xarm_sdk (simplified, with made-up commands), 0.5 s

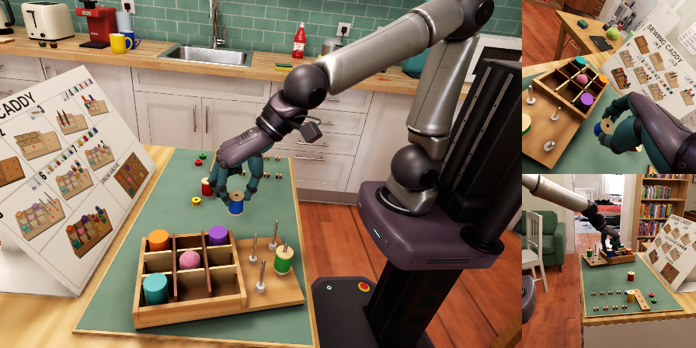R 517 142 962, 0 0 -100, 98 19 0, 23, tips 15 27 124, 24 64 126, 6 65 125, -10 41 58, -22 41 52. Base. Camera 551 626 1310, -13 -84 -52, -99 10 10
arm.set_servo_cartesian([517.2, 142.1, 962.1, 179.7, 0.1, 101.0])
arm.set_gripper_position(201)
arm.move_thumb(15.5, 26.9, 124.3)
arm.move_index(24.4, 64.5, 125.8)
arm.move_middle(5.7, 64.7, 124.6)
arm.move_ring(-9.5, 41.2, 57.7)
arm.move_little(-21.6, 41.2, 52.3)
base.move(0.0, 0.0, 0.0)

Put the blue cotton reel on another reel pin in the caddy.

arm.set_servo_cartesian([447.3, 195.6, 996.2, 180.0, 0.2, 101.8])
arm.set_gripper_position(66)
arm.move_thumb(16.5, 40.4, 120.8)
arm.move_index(22.3, 56.0, 123.3)
arm.move_middle(5.7, 60.2, 123.3)
arm.move_ring(-10.5, 42.1, 55.9)
arm.move_little(-21.4, 41.7, 51.2)
base.move(0.0, 0.1, 0.0)
